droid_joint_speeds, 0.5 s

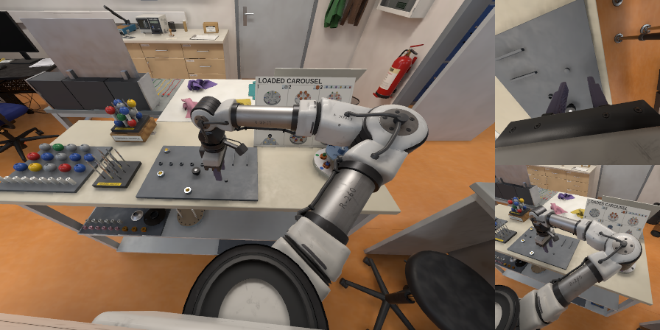R joints 46 108 -84 127 -72 84 -8, 594 128 102, 1 -1 -100, -100 3 -1, 38. Torso joints 614. Base. Camera 248 6 543, 66 5 -75, 8 -100 0

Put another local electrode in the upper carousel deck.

[-0.62, 0.00, -0.19, -0.13, -0.08, -0.11, 0.37, 0.66, 0.000, 0.000, 0.000, 0.000]
